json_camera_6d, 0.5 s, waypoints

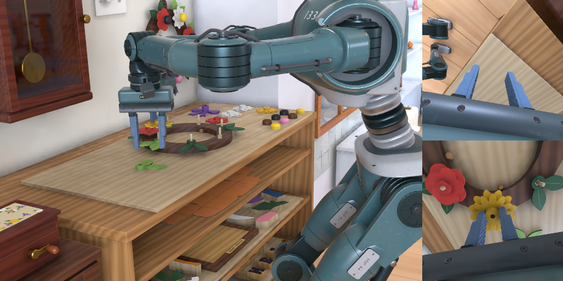R -151 -63 1629, 4 96 29, 85 12 -52, 23. L -134 4 1235, 4 96 28, -100 2 7, 46. Base. Camera 492, -4 -96 -28
{"right": {"position": [-0.151, -0.063, 1.629], "rotation": [0.527, -0.266, 0.807, 0.849, 0.118, -0.516], "gripper": 0.023}, "left": {"position": [-0.134, 0.004, 1.235], "rotation": [-0.061, 0.286, -0.956, -0.997, 0.017, 0.069], "gripper": 0.046}, "base": [0.000, 0.000, 0.000]}

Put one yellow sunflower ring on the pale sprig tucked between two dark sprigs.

{"right": {"position": [-0.154, -0.051, 1.629], "rotation": [0.527, -0.261, 0.809, 0.849, 0.121, -0.514], "gripper": 0.000}, "left": {"position": [-0.134, 0.004, 1.236], "rotation": [-0.059, 0.292, -0.955, -0.998, 0.019, 0.068], "gripper": 0.046}, "base": [0.000, 0.000, 0.000]}
